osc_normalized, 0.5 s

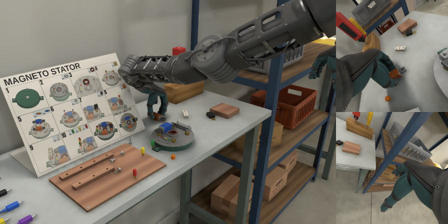R 384 -29 169, 0 0 -100, 100 1 0, 96, tips 15 -12 123, 21 106 124, 4 106 125, -13 107 122. L 573 520 25, 0 0 -100, -57 82 0, 33, tips 15 -23 124, 23 -71 125, 7 -70 125, -10 -40 66. Base. Camera -501 780 529, 88 -25 -41, -27 -96 1

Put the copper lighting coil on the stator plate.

[0.000, 0.000, 0.000, 0.000, 0.000, 0.000, -1.00, 0.000, 0.000, 0.000, 0.000, 0.000, 0.000, 0.000, 0.000, 0.000, 0.000, 0.000, 0.000, 0.001, 0.004, -0.003, 0.000, 0.000, 0.000, 0.36, 0.002, -0.013, 0.000, 0.001, 0.013, 0.000, 0.000, 0.015, 0.000, 0.000, 0.000, 0.000, 0.000, 0.000, 0.000]
